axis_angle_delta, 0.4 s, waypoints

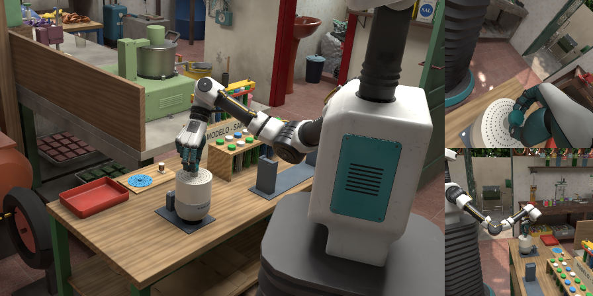R 455 -373 202, 0 2 -100, 8 100 2, 24, tips 15 28 124, 23 66 125, 6 67 125, -10 42 56, -22 42 51. Base. Camera 25 832 881, 25 -87 -43, -95 -30 6

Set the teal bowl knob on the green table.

position: -0.4 6.9 -0.3; rotation: -0.02 -0.01 -1.00 13.3; gripper: 0.9; thumb: 0.1 2.0 -0.6; index: -0.1 -0.9 -0.2; middle: 0.0 -1.1 -0.4; ring: -0.1 0.1 0.0; little: 0.0 0.0 0.0
base: 0.0 0.0 0.0
